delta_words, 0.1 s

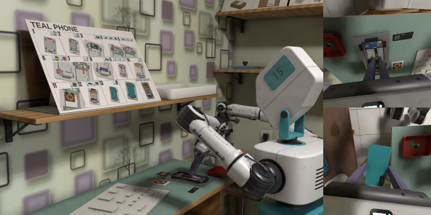R 329 486 1818, 0 100 0, -74 0 -67, 78. L 146 495 1543, -38 90 23, -51 0 -86, 12. Base. Camera 541, 0 13 99, 100 -1 0

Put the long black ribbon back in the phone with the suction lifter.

R close 9 L right 1 down 7 tipaway 0 close 12
